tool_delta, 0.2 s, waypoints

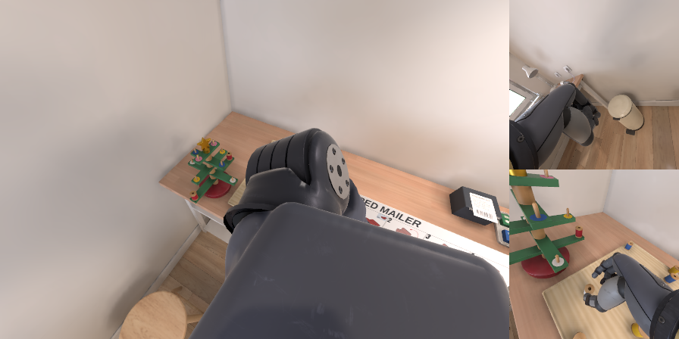R -1 691 462, -42 91 -3, -6 0 100, 22, tips 15 21 124, 15 73 126, 6 43 74, -10 40 66, -22 39 60. L -405 668 -369, -25 97 -4, 96 26 10, 0, tips 21 -44 80, 18 -48 125, 6 -43 74, -10 -40 66, -22 -39 60. Base. Head -71 52. Camera 786, 0 79 61, 100 0 0

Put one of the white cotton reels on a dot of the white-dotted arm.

R490504520500500499499t500500500i500501500m500500500r500500500l501501499 L500500500t501499500i499500500m500500501r500500500l500500500 B500500500
